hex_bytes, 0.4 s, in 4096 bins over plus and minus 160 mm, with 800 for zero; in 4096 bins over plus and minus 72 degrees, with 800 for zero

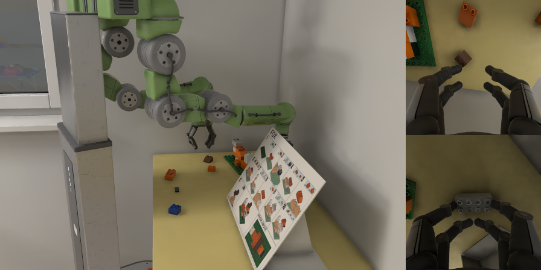R 275 630 1309, -10 99 -10, 71 0 -71, 57, tips 18 -36 146, 18 38 147, -18 9 141, -18 -9 141. L -2 579 1544, -1 100 0, -96 -1 -28, 42, tips 19 29 146, 18 -29 147, -18 -29 147, -18 29 147. Base. Camera 654, 0 33 94, 100 -1 0

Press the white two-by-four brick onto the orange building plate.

8028027E4800800800A788007848218008BC8388008A481F800761826800800800800800800AB2800800800800800800800800800800800800800800800
